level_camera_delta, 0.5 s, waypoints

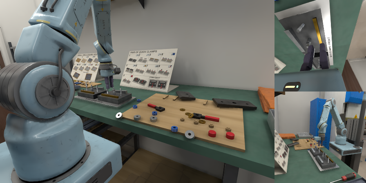R -159 169 720, 0 100 0, -56 0 -83, 17. Base. Camera 267, -2 28 96, 100 6 0

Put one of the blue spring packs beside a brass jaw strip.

R588481504500538500513 B500500500
